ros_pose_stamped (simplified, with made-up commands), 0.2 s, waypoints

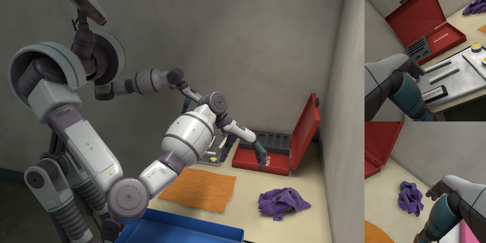R 695 -15 213, 0 0 -100, 100 0 0, 119, tips 21 -14 152, 30 130 154, 6 130 155. L 413 562 151, 0 0 -100, -100 0 0, 119, tips 21 13 152, 30 -130 154, 6 -130 154. Base. Camera 696 -1084 802, -20 90 -38, 98 21 0
right_pose: {position: {x: 0.6949, y: -0.0155, z: 0.2131}, orientation: {x: 0.707, y: 0.707, z: 0.000, w: 0.000}}
right_gripper: {position: 0.1190}
right_thumb: {thumb_x: 0.0213, thumb_y: -0.0135, thumb_z: 0.1519}
right_index: {index_x: 0.0300, index_y: 0.1295, index_z: 0.1536}
right_middle: {middle_x: 0.0057, middle_y: 0.1302, middle_z: 0.1545}
left_pose: {position: {x: 0.4132, y: 0.5621, z: 0.1505}, orientation: {x: 0.707, y: -0.707, z: 0.000, w: 0.000}}
left_gripper: {position: 0.1190}
left_thumb: {thumb_x: 0.0214, thumb_y: 0.0135, thumb_z: 0.1519}
left_index: {index_x: 0.0299, index_y: -0.1296, index_z: 0.1536}
left_middle: {middle_x: 0.0057, middle_y: -0.1301, middle_z: 0.1545}
base: {forward: 0.0000, left: 0.0000, turn_left: 0.000}

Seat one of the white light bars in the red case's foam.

right_pose: {position: {x: 0.6954, y: -0.0160, z: 0.2128}, orientation: {x: 0.707, y: 0.707, z: 0.000, w: 0.000}}
left_pose: {position: {x: 0.4135, y: 0.5617, z: 0.1506}, orientation: {x: 0.707, y: -0.707, z: 0.000, w: 0.000}}
base: {forward: 0.0173, left: 0.0273, turn_left: -0.047}
